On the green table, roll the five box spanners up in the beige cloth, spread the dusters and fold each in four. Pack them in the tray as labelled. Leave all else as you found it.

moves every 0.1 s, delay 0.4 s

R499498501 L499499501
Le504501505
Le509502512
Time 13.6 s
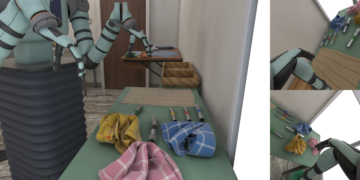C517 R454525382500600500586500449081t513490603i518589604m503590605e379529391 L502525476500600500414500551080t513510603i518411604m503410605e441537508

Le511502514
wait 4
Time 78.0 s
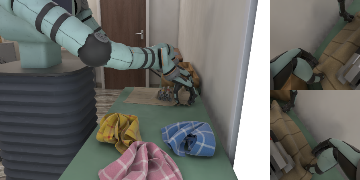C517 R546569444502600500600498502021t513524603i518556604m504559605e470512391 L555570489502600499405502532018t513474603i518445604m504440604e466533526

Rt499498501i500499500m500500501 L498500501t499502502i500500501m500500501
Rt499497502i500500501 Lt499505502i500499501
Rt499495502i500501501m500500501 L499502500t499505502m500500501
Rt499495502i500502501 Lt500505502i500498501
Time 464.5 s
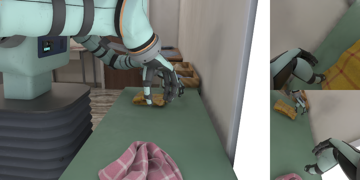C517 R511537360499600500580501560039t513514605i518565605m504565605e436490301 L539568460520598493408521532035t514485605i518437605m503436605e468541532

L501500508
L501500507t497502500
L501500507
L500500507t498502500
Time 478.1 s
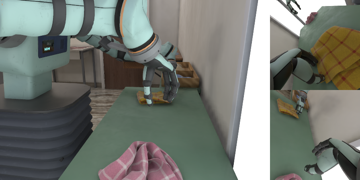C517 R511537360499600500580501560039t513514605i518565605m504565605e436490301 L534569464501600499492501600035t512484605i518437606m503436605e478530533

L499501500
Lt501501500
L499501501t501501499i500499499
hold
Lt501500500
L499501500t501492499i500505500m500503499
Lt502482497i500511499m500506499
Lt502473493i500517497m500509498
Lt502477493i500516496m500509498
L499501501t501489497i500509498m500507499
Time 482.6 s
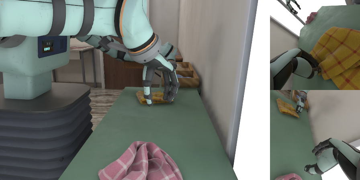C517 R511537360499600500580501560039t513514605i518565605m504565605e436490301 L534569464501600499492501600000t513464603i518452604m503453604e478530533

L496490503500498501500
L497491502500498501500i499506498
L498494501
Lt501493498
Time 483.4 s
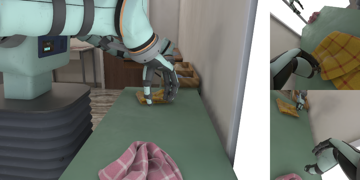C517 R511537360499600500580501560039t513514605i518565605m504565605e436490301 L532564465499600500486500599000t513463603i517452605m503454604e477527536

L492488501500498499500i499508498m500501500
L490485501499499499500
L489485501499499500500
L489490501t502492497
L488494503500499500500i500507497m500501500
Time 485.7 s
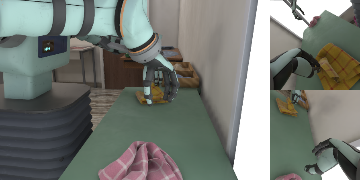C517 R511537360499600500580501560039t513514605i518565605m504565605e436490301 L521556467500600500481500598000t512463603i518453605m503456604e471522545

hold
hold
hold
hold
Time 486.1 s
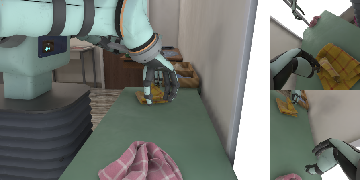C517 R511537360499600500580501560039t513514605i518565605m504565605e436490301 L521556467501600500481500598000t512462603i518453605m503456604e471522545

hold
hold
hold
hold
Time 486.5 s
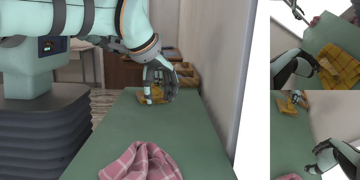C517 R511537360499600500580501560039t513514605i518565605m504565605e436490301 L521556467500600500481500598000t512462603i518453605m503456604e471522545

hold
hold
hold
hold
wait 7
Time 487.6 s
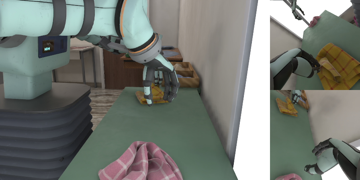C517 R511537360499600500580501560039t513514605i518565605m504565605e436490301 L521556467500600500481500598000t512462603i518453605m503456604e471522545

hold
hold
hold
hold
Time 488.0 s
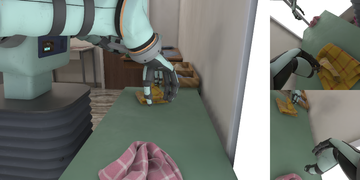C517 R511537360499600500580501560039t513514605i518565605m504565605e436490301 L521556467500600500481500598000t511462602i518453605m503456604e471522545

hold
hold
hold
hold
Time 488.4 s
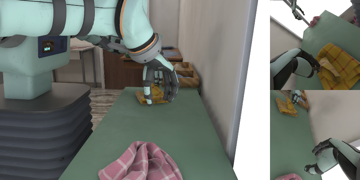C517 R511537360499600500580501560039t513514605i518565605m504565605e436490301 L521556467500600500481500598000t511462602i518453605m503456604e471522545

hold
hold
hold
hold
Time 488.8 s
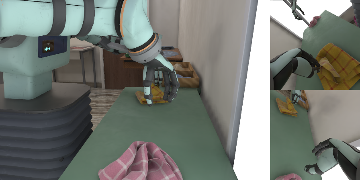C517 R511537360499600500580501560039t513514605i518565605m504565605e436490301 L521556467500600500481500598000t511462602i518453605m503456604e471522545

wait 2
L493491499500499500500
L488482498
L486479497500500501500
L485481497
L486486497
L487491499
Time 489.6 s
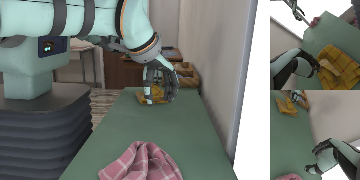C517 R511537360499600500580501560039t513514605i518565605m504565605e436490301 L518553467501600500480500598000t511462602i518453605m503456604e471520547

L486494499e496500503
L486494499
L486494499
L486494500
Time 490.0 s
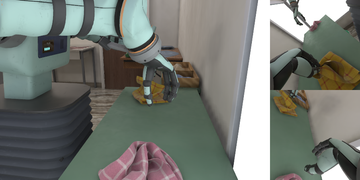C517 R511537360499600500580501560039t513514605i518565605m504565605e436490301 L512547466500600500480500598000t511462602i518453605m503456604e470516549

L491496500
hold
hold
hold
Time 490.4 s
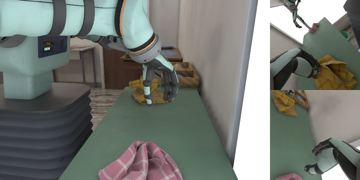C517 R511537360499600500580501560039t513514605i518565605m504565605e436490301 L506545465500600500480500598000t511462602i518453605m503456604e468515551

hold
hold
hold
hold
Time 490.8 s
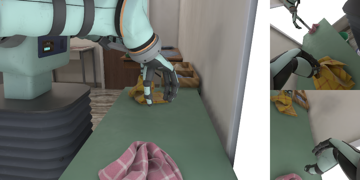C517 R511537360499600500580501560039t513514605i518565605m504565605e436490301 L506545465500600500481500598000t511462602i518453605m503456604e468514551

hold
hold
hold
hold
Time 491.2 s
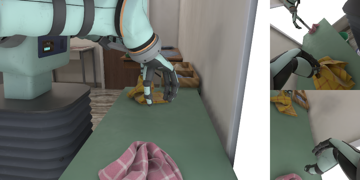C517 R511537360499600500580501560039t513514605i518565605m504565605e436490301 L506545465500600500481500598000t511462602i518453605m503456604e468514551

hold
hold
hold
hold
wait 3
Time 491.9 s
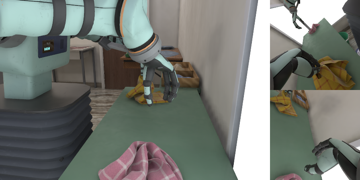C517 R511537360499600500580501560039t513514605i518565605m504565605e436490301 L506545465500600500481500598000t511462602i518453605m503456604e468514551

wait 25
L505501498500501500500
L510504495500502500500
L511505494500503499500
L512505494500502499500
L512505494500502500500
L511505494500502500500
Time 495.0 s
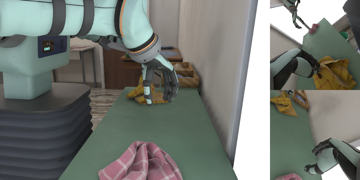C517 R511537360499600500580501560039t513514605i518565605m504565605e436490301 L508546464499600500482500598000t511462602i518453605m503456604e470516549

L511505494500502499500
L511506495500502499500
L511506497500502499500
L509508499
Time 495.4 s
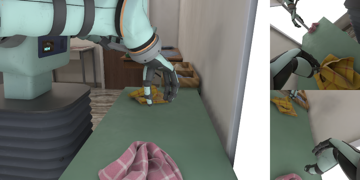C517 R511537360499600500580501560039t513514605i518565605m504565605e436490301 L514549461499600500486500599000t511462602i518453605m503456604e474519545

L509509501500501500500
L509509501500501500500
L509508501500501499500
L509508500500501499500
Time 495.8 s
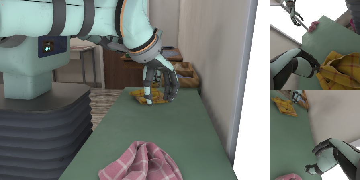C517 R511537360499600500580501560039t513514605i518565605m504565605e436490301 L520553460500600500489500599000t511462602i518453605m503456604e476521541

L508509500500501500500
L508508501500501500500
L505504500
hold
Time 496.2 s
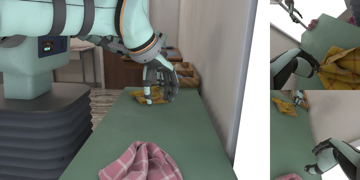C517 R511537360499600500580501560039t513514605i518565605m504565605e436490301 L523557460500600500490500600000t511462602i518453605m503456604e477524538

hold
hold
hold
L499499501
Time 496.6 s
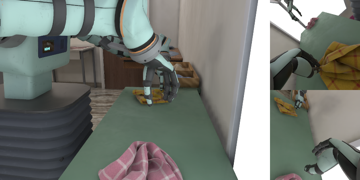C517 R511537360499600500580501560039t513514605i518565605m504565605e436490301 L526560460500600500491500600000t511462602i518453605m503456604e478525537

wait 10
L499498506501498500500
L499498513501496500500e494500506
L498498516501496500500
L498498516502496500500
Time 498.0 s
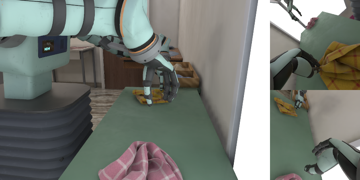C517 R511537360499600500580501560039t513514605i518565605m504565605e436490301 L526560460500600500491500600000t511462602i518453605m503456604e478525537

L499497515502495500500
L499498514502495500500
L499498515502496500500
L499498515502496501500
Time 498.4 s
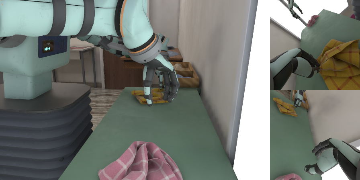C517 R511537360499600500580501560039t513514605i518565605m504565605e436490301 L526559467500600503484497599000t511462602i518453605m503456604e475524541

L498498515502495501500
L499498513502496500500
L500501506502499500500
L501506500502501500500
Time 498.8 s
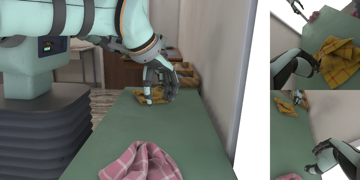C517 R511537360499600500580501560039t513514605i518565605m504565605e436490301 L526559474499600506477494597000t511462602i518453605m503456604e472521545

L502507497502502500500
L502507495502502501500
L502507493502502500500
L502505492501502500500
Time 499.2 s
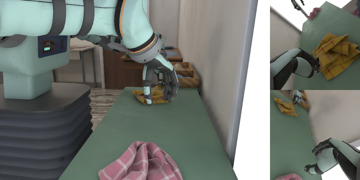C517 R511537360499600500580501560039t513514605i518565605m504565605e436490301 L526561476499600508476492597000t511462602i518453605m503456604e471521546

L501505492500503500500
L501504492
L500502495
hold
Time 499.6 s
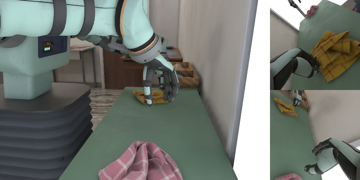C517 R511537360499600500580501560039t513514605i518565605m504565605e436490301 L527564473498599511479489597000t511462602i518453605m503456604e474523543

L499499500
hold
hold
L499498501499501500500t502496498i499505498m500500499
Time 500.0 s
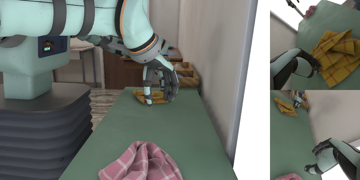C517 R511537360499600500580501560039t513514605i518565605m504565605e436490301 L528566471498599510481489598000t511462602i518453605m503456604e475524541

L499498503t502503501i499501500m500497501
L499498504499500499500t502509502i500497500m500494501
L499498503498500499500m500496501
L499498503498500500500t501510501i500495500m500494500
L498498503498500500500t500504500i500498500m500498500
L498497502t500505500i500496500m500495500
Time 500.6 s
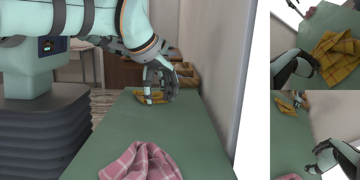C517 R511537360499600500580501560039t513514605i518565605m504565605e436490301 L528566472499600509481491598000t512465603i518452605m503453605e474524542

L499497502499500500500t500502500m500497500
L499497502498500500500t500505500i500495500m500495500
L499497502t500503500i500497500m500498500
L498497503499500499500t500505500i500496500m500496500
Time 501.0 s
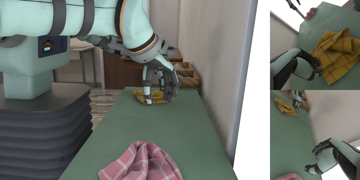C517 R511537360499600500580501560039t513514605i518565605m504565605e436490301 L528565473499600507481493598012t513473604i518449605m503449605e473524543

L498497503498500499500t500503500
L499492501498499500500
L499487500499498500500
L499485500499497499500
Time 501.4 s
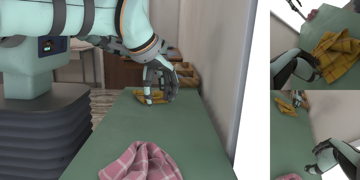C517 R511537360499600500580501560039t513514605i518565605m504565605e436490301 L528565474499600504481495598021t513477604i518444605m503444605e471524544

L499484501498497499500
L499484501498497500500
L499485500499496500500t500501500e501497501
L499489497499492500500
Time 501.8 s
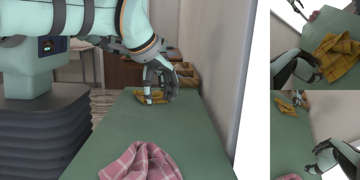C517 R511537360499600500580501560039t513514605i518565605m504565605e436490301 L527561474500600502479498598025t513480604i518442605m503441605e471522545

L499494494499487500500i500499500m500499500
L500496494500484500500
L500497493500484500500t500501500i500499500m500499500
L500496493500484500500
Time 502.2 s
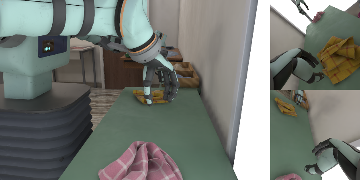C517 R511537360499600500580501560039t513514605i518565605m504565605e436490301 L527555474500600500471500596026t513480604i518442605m503441605e471520547

L500496493500484500500t500502500i500499500m500499500
L500496493500484500500t500501500
L500496493500484499500t500501500i500499500m500499500
L500496493499484499500
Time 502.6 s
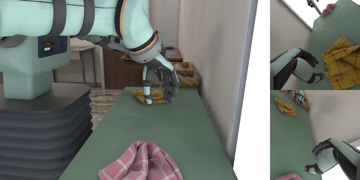C517 R511537360499600500580501560039t513514605i518565605m504565605e436490301 L528554471500600500451500587027t512481604i518441605m503440605e471520547

L500496493499484500500t500501500i500499500m500499500
L500496493500484500500
L500496493500484500500t500502500i500499500m500499500
L500496493500483500500
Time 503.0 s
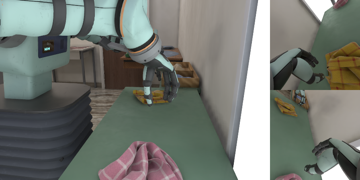C517 R511537360499600500580501560039t513514605i518565605m504565605e436490301 L528553468500600500431500572030t512482604i518440605m503439605e472520546

L499496493500483500500i500499500m500499500e510507487
L499496493500484500500
L500496493500485500500
L500497496500490500500
